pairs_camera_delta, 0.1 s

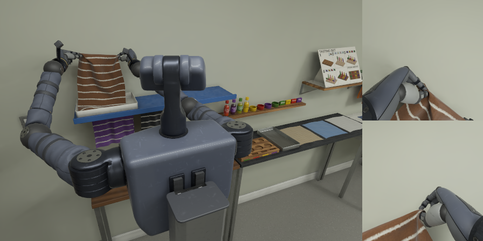R -340 -350 1212, -86 -7 50, 35 -80 49, 0, tips 16 40 123, 17 54 124, 6 45 63, -10 43 56, -22 42 51. L -513 -329 1115, 50 -26 83, 80 50 -32, 0, tips 14 -40 125, 17 -51 126, 6 -45 63, -11 -43 56, -22 -42 51. Base. Camera 1816, -1 -89 -45

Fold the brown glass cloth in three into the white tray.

R: position x=-3 y=+5 z=+14 rotation rx=+0.1 ry=+0.3 rz=+0.2 thumb thumb_x=+0 thumb_y=+5 thumb_z=-2 index index_x=+1 index_y=-5 index_z=-2 middle middle_x=+0 middle_y=+0 middle_z=+0 ring ring_x=+0 ring_y=+0 ring_z=+0 little little_x=+1 little_y=-1 little_z=+1 | L: position x=-4 y=+7 z=+13 rotation rx=+0.0 ry=+0.0 rz=-0.1 thumb thumb_x=+2 thumb_y=-10 thumb_z=-3 index index_x=+2 index_y=+10 index_z=-4 middle middle_x=+0 middle_y=+0 middle_z=+1 ring ring_x=+0 ring_y=+0 ring_z=+0 little little_x=+0 little_y=+0 little_z=+0 | base forward=+0 left=+0 turn_left=+0.0
